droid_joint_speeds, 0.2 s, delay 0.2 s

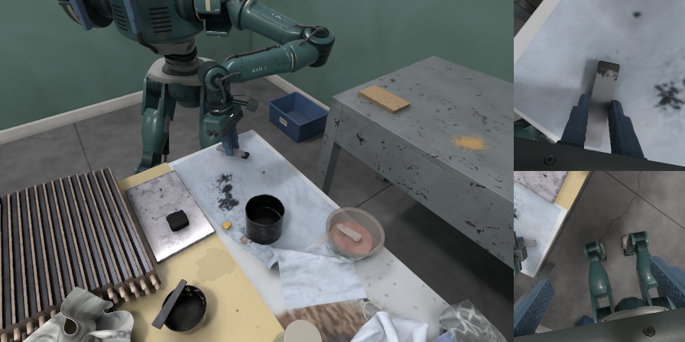R joints 125 5 -87 87 -56 97 -95, 348 59 332, 0 0 -100, 0 -100 0, 110. L joints 54 70 -66 125 66 -95 127, 362 320 29, 5 17 -98, 96 -27 0, 22. Torso joints 339. Camera 936 504 532, -70 -14 -70, -19 98 0

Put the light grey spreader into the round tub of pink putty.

[0.00, 0.00, 0.00, -0.01, 0.00, 0.00, 0.00, 0.00, 0.28, 0.16, 0.21, -0.24, 0.13, -0.16, -0.78, 0.89, 0.000]
